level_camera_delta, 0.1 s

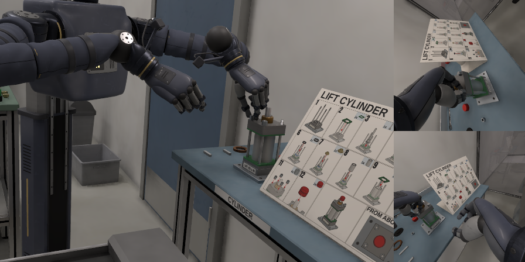R 16 221 1054, 48 71 52, 74 0 -68, 11, tips 15 28 124, 15 65 125, 6 43 74, -10 40 66, -21 39 59. L 175 261 1192, 25 94 23, -67 0 74, 3, tips 15 -34 125, 16 -60 126, 6 -43 74, -9 -40 66, -21 -39 60. Base. Camera 427, 2 26 97, 100 -9 0

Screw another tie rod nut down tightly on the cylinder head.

R500500500500500500501t500500500i500500500m500500500l499500500 L500500500500500500497t501483493i503519492m500500498r500500498l500500497 B500500500
